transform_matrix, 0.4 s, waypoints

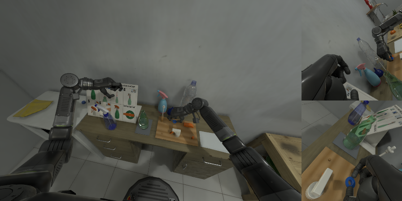R 500 -105 86, 1 3 -100, 12 99 3, 11, tips 17 28 107, 18 64 108, 6 45 64, -10 42 58, -22 41 52. L 502 256 305, 24 -47 -85, -34 78 -53, 23, tips 16 -20 106, 17 -74 107, 6 -44 74, -10 -40 66, -21 -39 59. Base. Head 7 44. Camera 80 11 689, 71 9 -70, 12 -99 0
right matrix: -0.993 0.121 0.011 0.500 0.122 0.992 0.027 -0.105 -0.007 0.028 -1.000 0.086; gripper: 0.011; thumb: 0.017 0.028 0.107; index: 0.018 0.064 0.108; middle: 0.006 0.045 0.064; ring: -0.010 0.042 0.058; little: -0.022 0.041 0.052
left matrix: -0.910 -0.340 0.236 0.502 -0.413 0.778 -0.473 0.256 -0.023 -0.528 -0.849 0.305; gripper: 0.023; thumb: 0.016 -0.020 0.106; index: 0.017 -0.074 0.107; middle: 0.006 -0.044 0.074; ring: -0.010 -0.040 0.066; little: -0.021 -0.039 0.059
base: 0.000 0.000 0.000
head: 0.121 0.762

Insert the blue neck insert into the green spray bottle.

right matrix: -0.982 0.187 0.031 0.457 0.188 0.982 0.020 -0.052 -0.026 0.026 -0.999 0.145; gripper: 0.000; thumb: 0.018 0.031 0.106; index: 0.019 0.059 0.106; little: -0.021 0.041 0.053
left matrix: -0.910 -0.340 0.236 0.502 -0.413 0.779 -0.473 0.256 -0.023 -0.528 -0.849 0.305; index: 0.016 -0.073 0.107; little: -0.022 -0.039 0.059
